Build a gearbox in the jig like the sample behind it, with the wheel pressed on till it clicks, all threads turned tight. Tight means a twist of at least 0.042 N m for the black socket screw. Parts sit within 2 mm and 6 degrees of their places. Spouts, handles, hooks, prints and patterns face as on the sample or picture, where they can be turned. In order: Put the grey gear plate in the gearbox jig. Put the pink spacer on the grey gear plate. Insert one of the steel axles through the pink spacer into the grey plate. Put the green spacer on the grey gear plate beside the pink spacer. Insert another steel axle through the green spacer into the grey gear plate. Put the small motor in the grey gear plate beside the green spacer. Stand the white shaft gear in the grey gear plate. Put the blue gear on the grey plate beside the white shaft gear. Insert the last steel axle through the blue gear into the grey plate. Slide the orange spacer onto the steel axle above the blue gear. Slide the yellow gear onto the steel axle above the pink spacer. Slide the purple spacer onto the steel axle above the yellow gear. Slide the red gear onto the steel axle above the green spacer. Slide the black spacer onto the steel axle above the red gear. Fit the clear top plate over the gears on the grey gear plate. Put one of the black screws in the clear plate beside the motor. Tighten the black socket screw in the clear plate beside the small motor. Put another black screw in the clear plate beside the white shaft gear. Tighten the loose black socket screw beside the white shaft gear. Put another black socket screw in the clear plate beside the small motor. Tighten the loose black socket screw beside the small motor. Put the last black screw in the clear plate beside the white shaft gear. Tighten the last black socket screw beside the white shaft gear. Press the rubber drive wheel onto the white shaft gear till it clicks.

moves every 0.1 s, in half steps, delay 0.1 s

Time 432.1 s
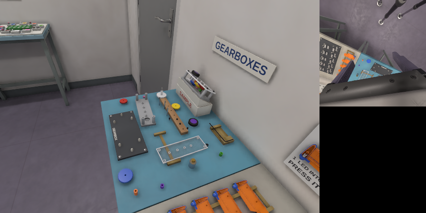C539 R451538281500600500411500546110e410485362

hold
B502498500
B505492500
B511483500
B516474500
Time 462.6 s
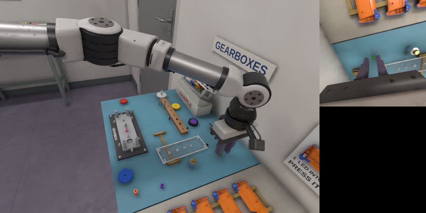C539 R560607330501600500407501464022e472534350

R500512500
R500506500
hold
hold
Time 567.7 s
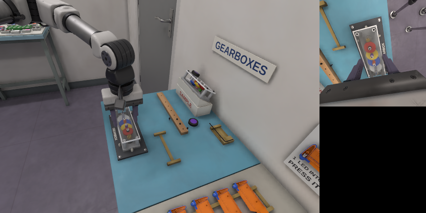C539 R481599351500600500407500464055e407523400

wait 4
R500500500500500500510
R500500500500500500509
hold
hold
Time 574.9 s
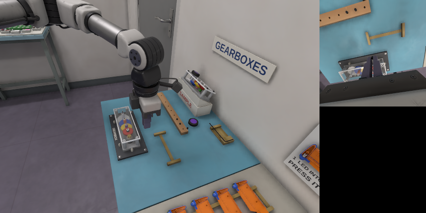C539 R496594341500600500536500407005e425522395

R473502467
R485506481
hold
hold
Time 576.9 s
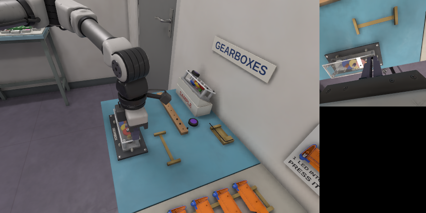C539 R491598334499600500536500407005e425524395

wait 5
R500500500500500500510
hold
hold
hold
hold
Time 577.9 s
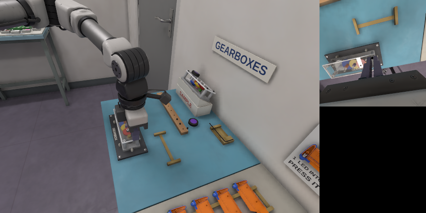C539 R491598334500600500536500407015e425524395

R504500501
R509498502
R509498502500474500500
R503500503500436500500
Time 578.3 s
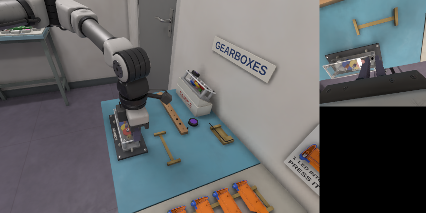C539 R492597335500600500537500407015e426523395

R500500500500410500500
R500500500500404500500
R500500500500404500500
R500500500500404500500
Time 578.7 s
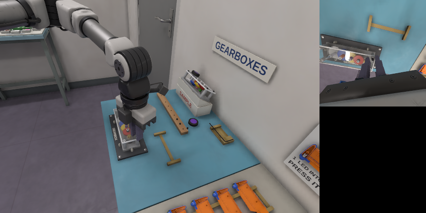C539 R492597335500600500583500445015e426524395

R500500500500404500500
R500500500500402500500
R500500500500402500500
R500500500500404500500
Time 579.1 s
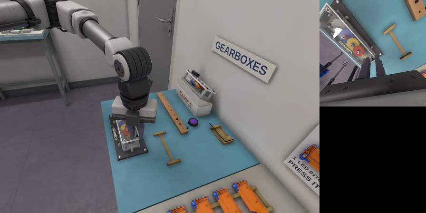C539 R492597335500600500600500510015e425525395

R500500500500430500500
hold
R500500500500492500500
R500500500500500500485
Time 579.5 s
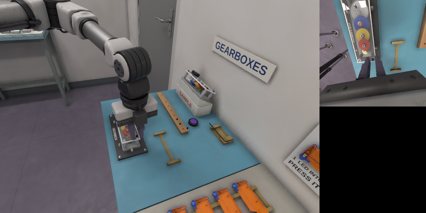C539 R492597335500600500588500547015e425526395

hold
hold
hold
R500500500500502500500
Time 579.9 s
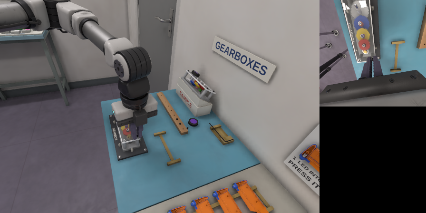C539 R492597335500600500588500548005e425526395

R500500500500532500500
R500500500500578500500e500500500
R500500500500608500500
R500500500500618500500
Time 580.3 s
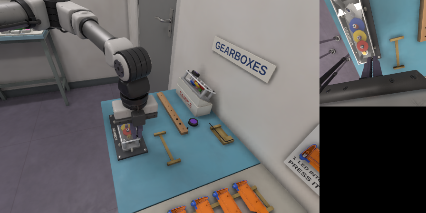C539 R492597335500600500599500515005e425525395

R500500500500618500500
R500500500500618500500
R500500500500618500500
R500500500500620500500
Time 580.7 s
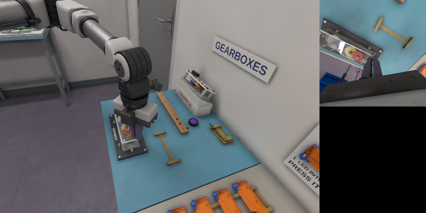C539 R492597335500600500578500438005e426523395

R500500500500620500500e499498501
R500500500500620500500
R500500500500618500500
R500500500500618500500
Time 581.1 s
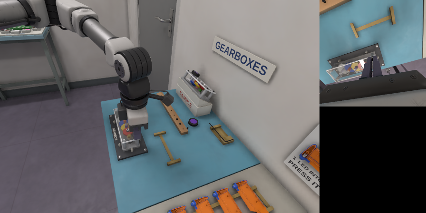C539 R492598335499600500506500400005e426522394

R500500500499618499500
R500500500499620499500
R500500500500620500500e500502500
R500500500500620500500
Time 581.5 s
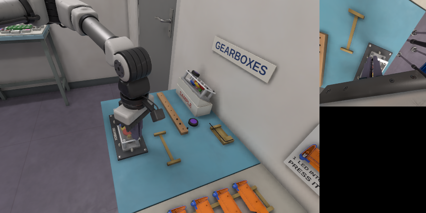C539 R492598335500600500430500428005e426521394

R500500500500618500500
R500500500500618500500
R500500500500596500500
R500500500500568500500
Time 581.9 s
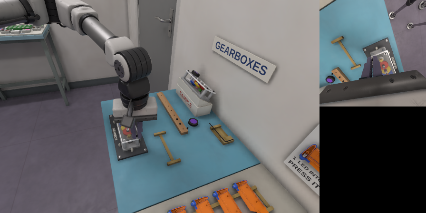C539 R492598335500600500400500502005e426521394

R500500500500546500500
R500500500500540500500
R500500500500538500500
R500500500500540500500
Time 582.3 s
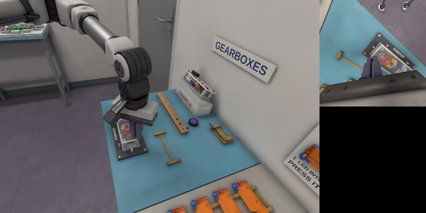C539 R492598335500600500406499535005e426520394

R500500500500562500500
R500500500500590500500
R500500500500610500500e500502500
R500500500500618500500
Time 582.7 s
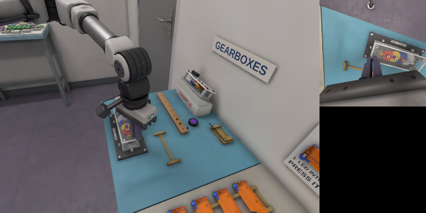C539 R492598335500600500435499576005e426520394

R500500500500620500500
R500500500500618500500
R500500500500596500500
R500500500500568500500
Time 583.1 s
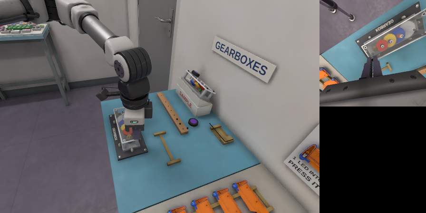C539 R492598335500600500511500599005e426519394

R500500500500546500500
R500500500500540500500
R500500500500538500500
R500500500500538500500
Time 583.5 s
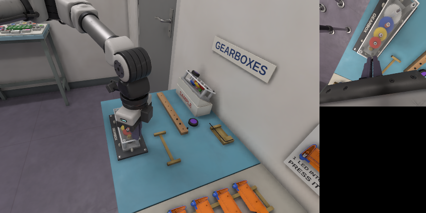C539 R492598335500600500544500590005e426519394

R500500500500528500500
hold
hold
R500500500500500500510
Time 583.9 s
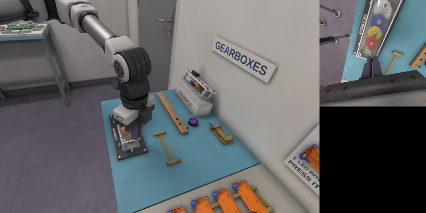C539 R492598335500600500557500582005e427519394

hold
hold
hold
hold
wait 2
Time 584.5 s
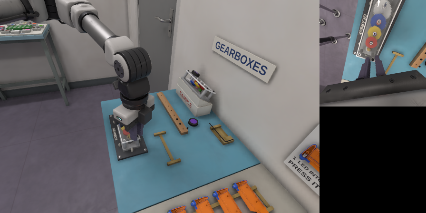C539 R492598335500600500557500582015e427519394

R501500499500468500500e497508503
R500500497500422500500
R500500500500390500500
R500500500500382500500
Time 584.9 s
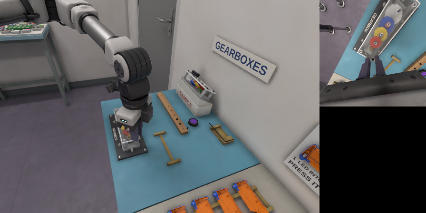C539 R492598335500600500517500599015e427520394

R500500500500382500500
R500500500500382500500
R500500500500380500500
R500500500500380500500
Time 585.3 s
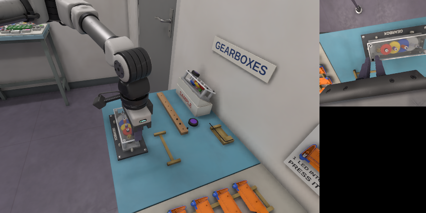C539 R492598335500600500438499579015e427520394

R500500500500380500500
R500500500500382500500
R500500500500382500500e499510501
R500500500500382500500
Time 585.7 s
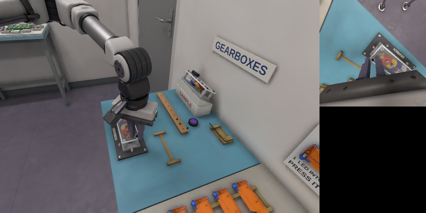C539 R492598335499600500400499508015e426521394

R500500500500380500500
R500500500500380500500
R500498500500380500500
R500500500500382500500
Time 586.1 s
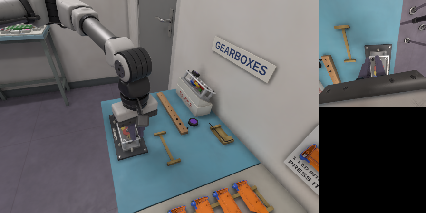C539 R492597335499600500428500431015e426522394

R500500500500382500500
R500500500500382500500
R500500500500380500500
R500500500500380500500
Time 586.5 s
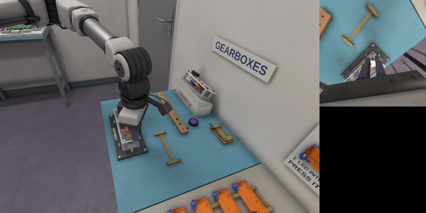C539 R492598335499600500502500400015e426523395

R500500500500380500500
R500500500500382500500
R500500500500382500500
R500500500501382501500
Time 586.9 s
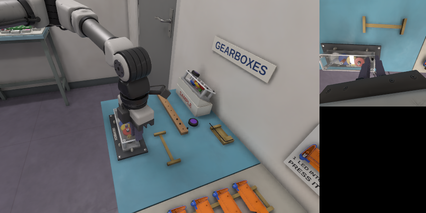C539 R492597335500600500575500434015e425524395

R500500500501380501500
R500500500500380500500
R500500500500382500500
R500500500500384500500
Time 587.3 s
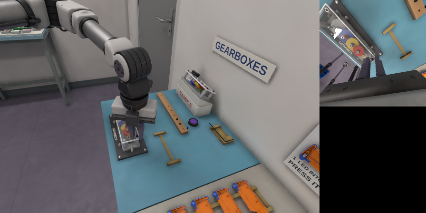C539 R492597335500600500599500511015e425525395

R500500500500414500500
R500500500500458500500
hold
R500500500500500500485
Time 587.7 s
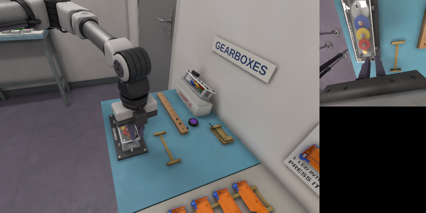C539 R492597335500600500588500548015e425525395

hold
hold
hold
hold
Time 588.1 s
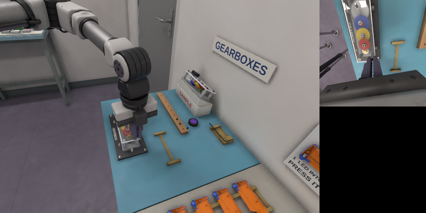C539 R492598335500600500588500548005e425525395

R500500500500532500500e500506500
R500500500500578500500
R500500500500610500500
R500500500500618500500
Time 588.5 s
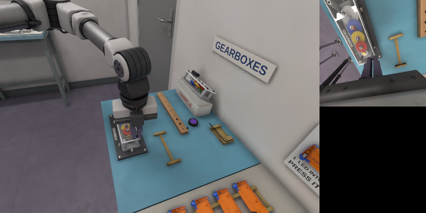C539 R492598335500600500600500505005e425525395

R500500500500596500500
R500500500500566500500
R500500500500546500500
R500500500500540500500
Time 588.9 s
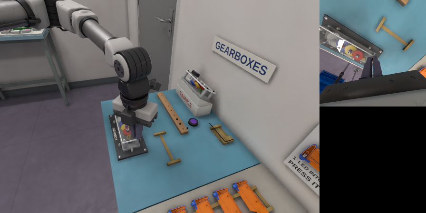C539 R492598335500600500589500454005e426524395

R500500500500540500500
R500500500500540500500
R500500500500560500500
R500500500500590500500
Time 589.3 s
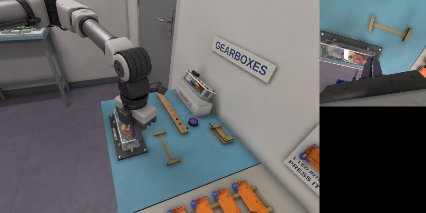C539 R492598335500600500569500428005e426523395

R500500500500612500500
R500500500500618500500e499498501
R500500500500618500500
R500500500500618500500
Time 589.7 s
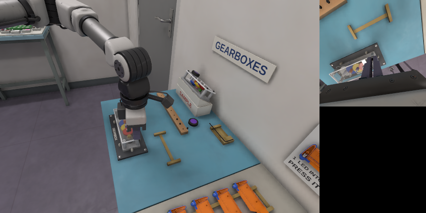C539 R492598335499600500497500400005e426522395

R500500500500620500500
R501500499500620500500
R501500499500620500500e499502501
R500500500499618499500
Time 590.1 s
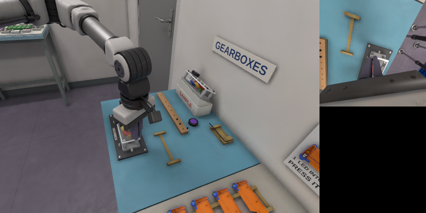C539 R492598335499600500424500435005e426521394

R500500500499618499500
R500500500500618500500
R500500500500620500500
R500500500500620500500
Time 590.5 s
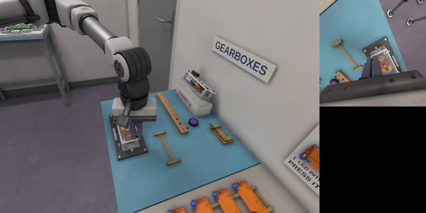C539 R492598335500600500401500513005e426521394

R500500500500620500500
R501500499500618500500
R501500499500618500500
R500500500500618500500
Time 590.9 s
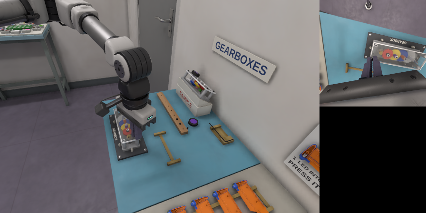C539 R492598335499600500442500582005e426520394

R500500500500620500500
R500500500500620500500
R500500500499618499500
R500500500499616499510e500506500
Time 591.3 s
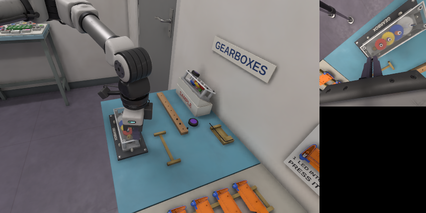C539 R492598335500600500522500598005e427519394

R500500500500586500500
R500500500500542500500
hold
hold
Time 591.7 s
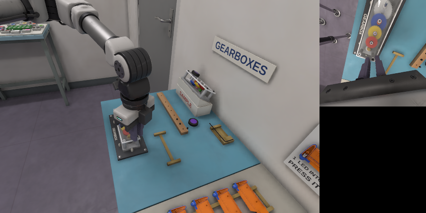C539 R492598335500600500557500582015e427519394

hold
R500500500500454500500
R500500500500408500500
R500500500500382500500
R500500500500382500500
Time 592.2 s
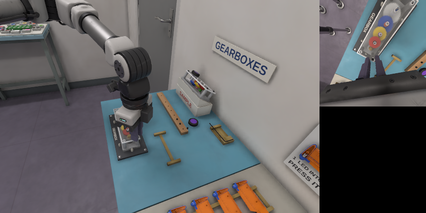C539 R492598335500600500520500598015e426520394

R500500500500380500500
R500500500500380500500
R500500500500380500500
R500500500500382500500
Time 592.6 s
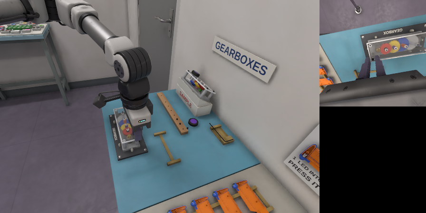C539 R492598335500600500441500581015e426520394

R500500500500382500500e500514500
R500500500500382500500
R499502499499380501500
R500500500500380500500
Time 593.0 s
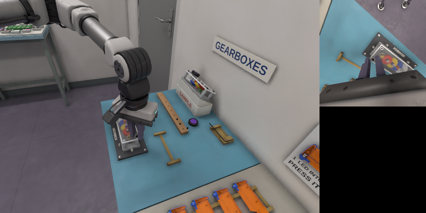C539 R492598335500600500401500511015e426522394

R500500500500380500500
R500500500500382500500
R500500500500382500500
R500500500500382500500
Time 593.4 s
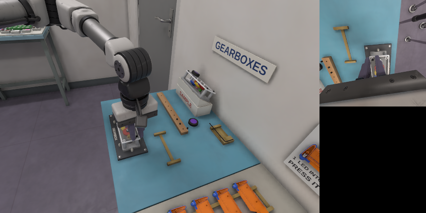C539 R492598335499600500425499434015e426523395

R500500500500380500500
R500500500500380500500
R500500500500382500500
R500500500500382500500e496514502
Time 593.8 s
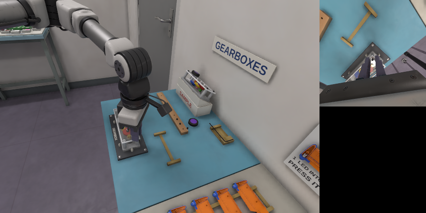C539 R492598335500600500499500400015e426524395

R499500501500380500500
R500500500500386500500
R500500500500412500500
R500500500500440500500
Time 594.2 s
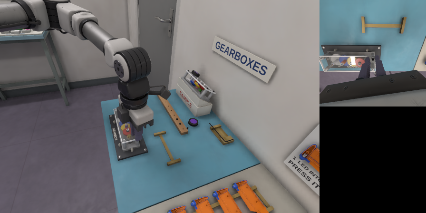C539 R492598335500600500571500429015e425527395

R500500500501456501500
R500500500501462501500
R500500500500462500500
R500500500500456500500
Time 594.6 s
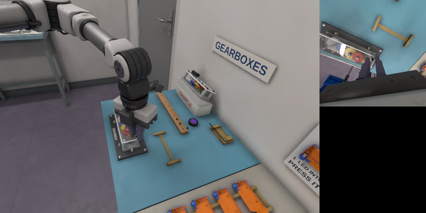C539 R492598335499600500589501455015e425527395

R500500500500430500500
R500500500500402500500
R500500500500386500500e497518500
R500500500500390500500
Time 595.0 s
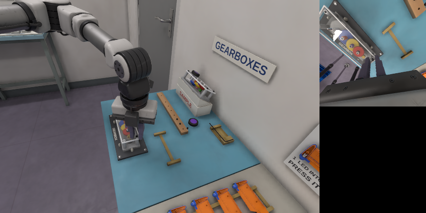C539 R492598335500600500600500508015e425529395

R500500500500426500500
hold
hold
R500500500500500500485
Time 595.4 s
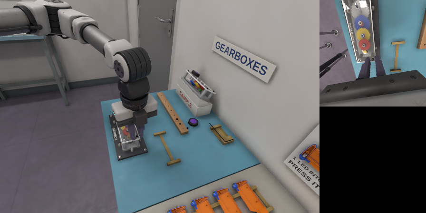C539 R492598335500600500587500549015e425530395

hold
hold
hold
hold
hold
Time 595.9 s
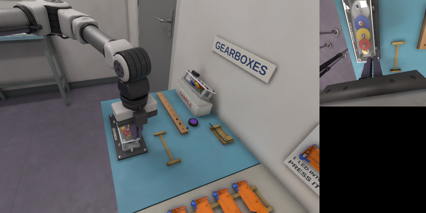C539 R492598335500600500587500549005e425530395

R500500500500508500500
R500500500500546500500
R500500500500590500500
R500500500500614500500
